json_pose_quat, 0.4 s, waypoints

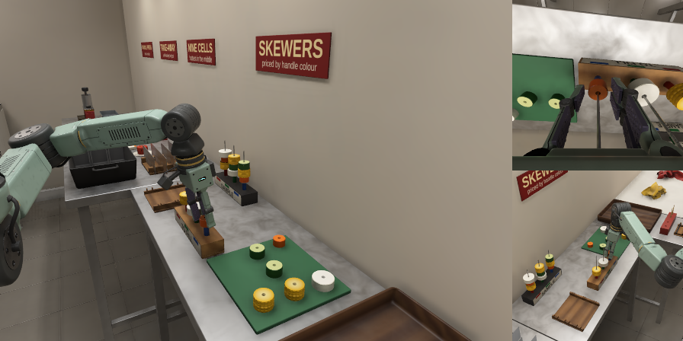R 647 117 94, 18 1 -98, -3 100 1, 44. Camera 359 -573 489, 50 79 -35, 84 -54 0
{"arm": {"position": [0.647, 0.117, 0.094], "rotation": [0.088, -0.014, 0.996, 0.004], "gripper": 0.044}}

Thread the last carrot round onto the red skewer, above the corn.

{"arm": {"position": [0.692, 0.102, 0.132]}}
